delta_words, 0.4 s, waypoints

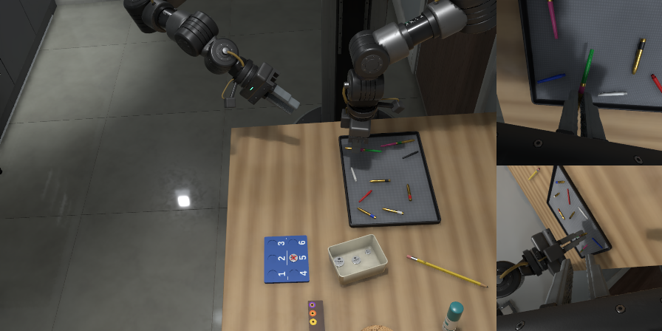R 10 944 996, 76 57 -30, -48 81 34, 19. L 166 1054 950, -5 100 2, -18 1 -98, 6. Camera 1106, -8 75 65, 99 10 0

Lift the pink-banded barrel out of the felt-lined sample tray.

R right 0 tipaway 0 L left 11 up 16 away 1 tipnear 2 cw 44 tipleft 8 close 6
